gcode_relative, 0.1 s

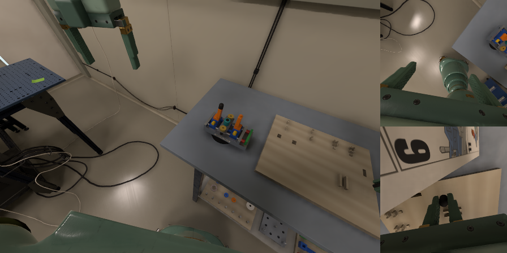R 392 -546 65, 1 0 -100, -93 36 -1, 17. L 444 258 358, 0 0 -100, 0 -100 0, 110. Base. Camera 162 14 514, 61 12 -78, 19 -98 0

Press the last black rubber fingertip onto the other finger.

T1 G91 G1 X4.9 Y15.3 Z9.0 A0.0 B0.2 C3.5 S0.0
